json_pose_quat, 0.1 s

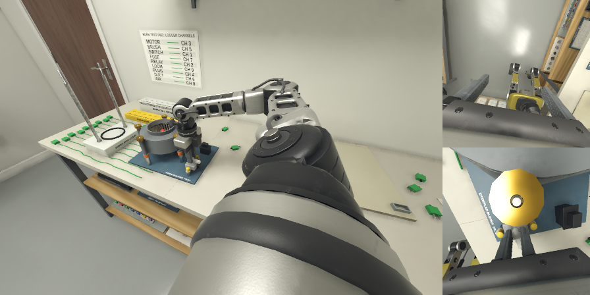R 376 -463 71, 0 0 -100, 1 -100 0, 17. L 299 165 443, 0 0 -100, 0 -100 0, 110. Base. Head -66 38. Camera 74 -78 494, 32 -72 -61, -91 -41 0
{"right": {"position": [0.376, -0.463, 0.071], "rotation": [0.000, 1.000, 0.007, 0.001], "gripper": 0.017}, "left": {"position": [0.299, 0.165, 0.443], "rotation": [0.001, 1.000, 0.000, 0.001], "gripper": 0.110}, "base": [0.000, 0.000, 0.000], "head": [-1.153, 0.662]}

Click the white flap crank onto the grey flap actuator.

{"right": {"position": [0.376, -0.463, 0.057], "rotation": [0.000, 1.000, 0.007, 0.000], "gripper": 0.000}, "left": {"position": [0.299, 0.164, 0.442], "rotation": [0.000, 1.000, 0.000, 0.000]}, "head": [-1.152, 0.662]}
